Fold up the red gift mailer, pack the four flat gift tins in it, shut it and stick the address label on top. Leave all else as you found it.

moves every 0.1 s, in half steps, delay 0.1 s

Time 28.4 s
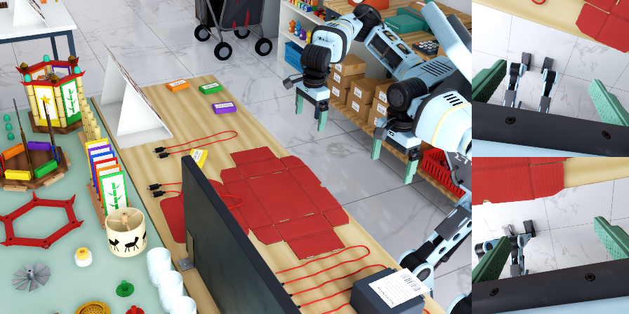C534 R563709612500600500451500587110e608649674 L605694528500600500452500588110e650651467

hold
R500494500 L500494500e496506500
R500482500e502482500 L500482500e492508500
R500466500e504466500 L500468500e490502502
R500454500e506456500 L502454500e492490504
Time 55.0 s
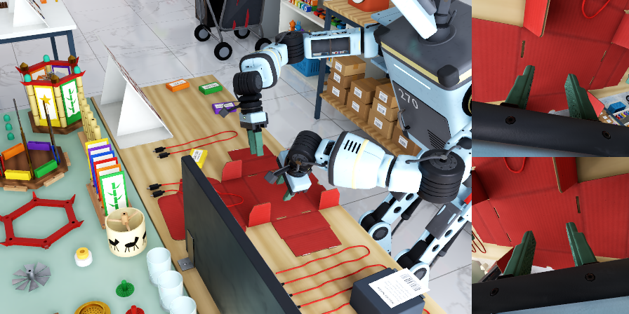C534 R523722589513592463467539586045e550669681 L543721539485592537467460586045e623668485

R480512604526500508503e509480548 L555512409474500488504e539480467
R470518604526500508500e509486544 L548518403476500488500e536486473
R468516602526500508500e509488540 L546516405476500490500e536486475
R475536586522500506500e510500530 L539536421480502492500e528500480
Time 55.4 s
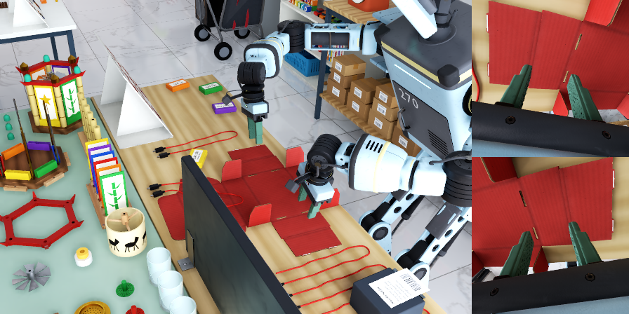C534 R519725611507598481465520592048e552666691 L555724519493598519465479591049e631664478

R481558562514500504500 L529558440486502494500e518516490
R487548534508500502500 L515548466492500496500
R494520512 L504520488
hold
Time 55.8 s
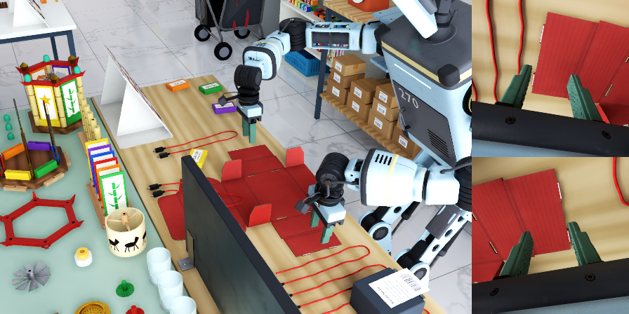C534 R516734623504599491465510593048e554668694 L560733509496599510465489593049e634667477

hold
hold
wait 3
L500498500
hold
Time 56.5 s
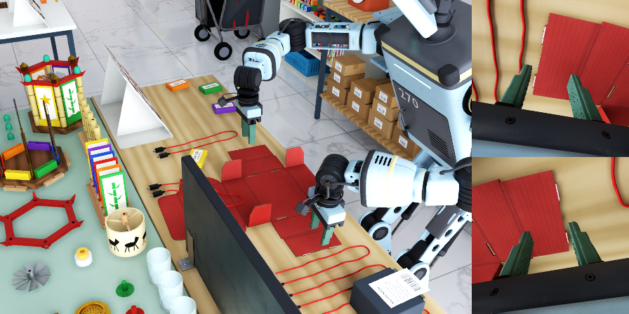C534 R516734623504599491465510593048e554668694 L560733509496599510465489593049e634667477

hold
hold
R500524500 L500526500
R500548502 L500548500
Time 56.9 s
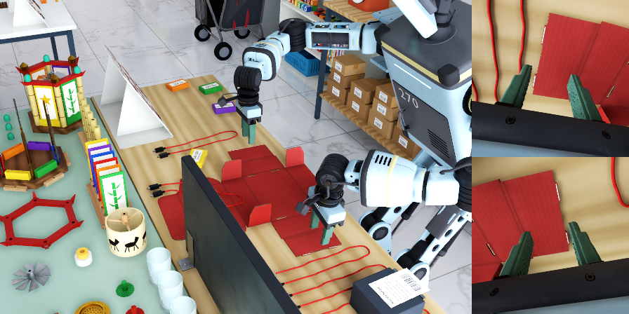C534 R516735623504599491465510593048e554669693 L560734509496599510465489593049e634668477

R500550500 L500550500
R500536498 L498536500
R502524492 L498522508
R504514486 L496512514
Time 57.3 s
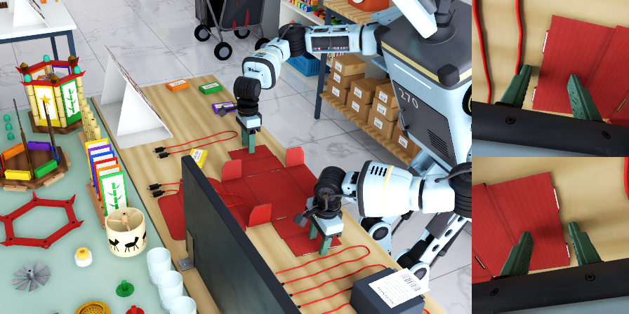C534 R516744622504599491465510593048e554673692 L560743509497599510464489593049e633672478

R506504482 L492504518
R508502480 L492504520
R506502486 L494504518
hold
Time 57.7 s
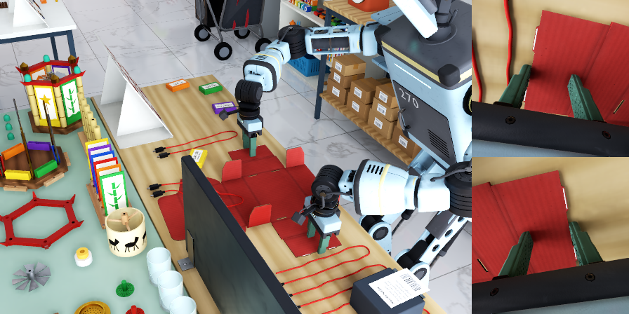C534 R517744620503600492465509593050e553673690 L559743511497600509464491593051e631672479

L496504512
hold
R504498492496498498485 L496500512504500502484
R504482492490498496500 L496484510510500504500
R504460490484500494500 L496462508516502508500e520486484
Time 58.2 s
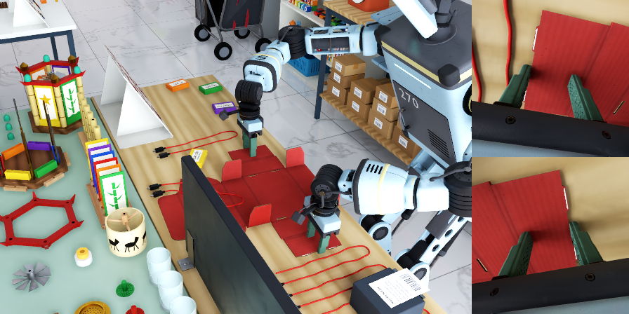C534 R516744621504600491465510593040e553673691 L559742510497600509464491593039e632672479

R512446470474500492500 L490446526526502512500e520484484
R515448462468500489500 L487448536530502512500
R519456454466498487500 L483456546534500513500
R523464446464498485507 L481464554538500515507
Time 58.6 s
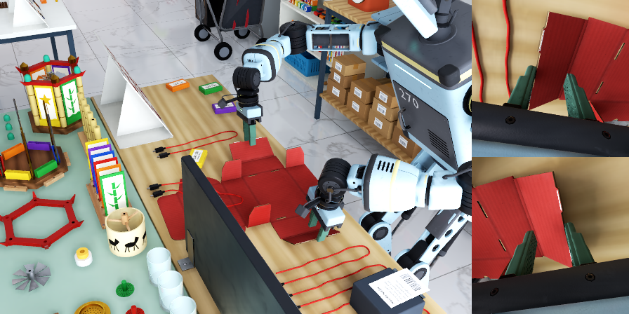C534 R518732617510596474467527590038e555671696 L558730514490596526466473590038e636669476

R525478438462498485500e504512506 L477478562538500515500
R525494438464498485500 L477492564536502513500
R523514442474498488500 L477514562528502508500
R521532448482500492500 L479532554520500506500
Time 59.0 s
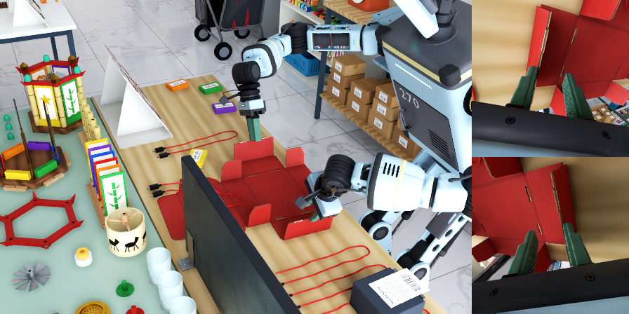C534 R522725606518587453469550581034e555673695 L553724525482586547470449581033e637672476

R517548456 L483550544
R513540460494500498500 L481542538
R513534468 L487534534502500502500e482512516
R510534476502500502500 L492532526500500500500
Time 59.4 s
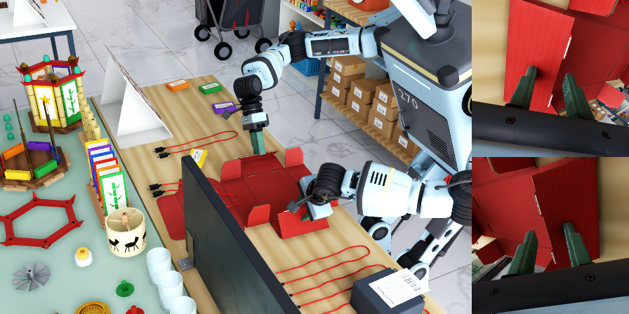C534 R526735597520584449470554579036e554679691 L550734534481584551470446579036e633678479

R498508502512500506500 L500506496488500496500
R490480530522500508506 L510480470476500492506
R485482540530500510500 L515482462470500490500
R487500532532500513511 L514498470470500488510
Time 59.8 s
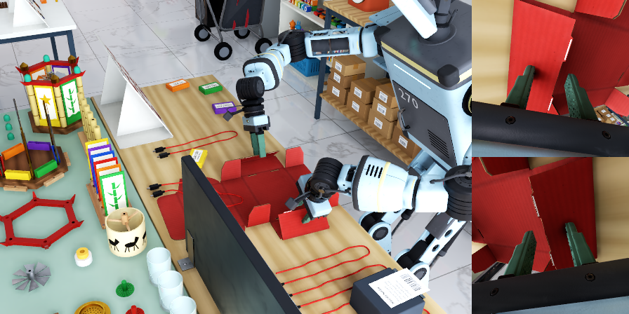C534 R524734601515592462467540586042e553675689 L552732530485591538468460586042e631673480

R490512524532500513500e488474478 L510512476470500488500
R492518518530500510519e488478472 L506520480470500488519
R498530504528500510500 L502532496472500490500
R504542490524500510514 L496540510476500492514
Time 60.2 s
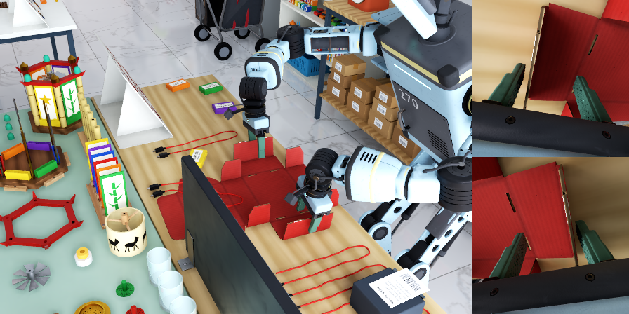C534 R523738605506598484465517592071e551671683 L553737526493598517465482592071e625670483

R506538482516500506500 L494538518484500494500
R506526480 L492528520e478504522
R508514480 L492516520
R510508480 L492506520
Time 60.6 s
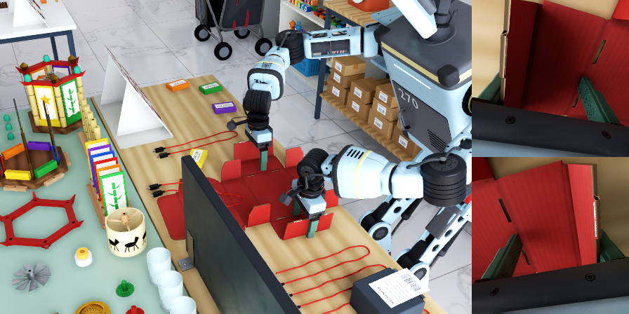C534 R524744601504600491465510593080e550673676 L552743530496599509464490593080e620671488

L496504514
R504504490 L496504514
R504502490
hold
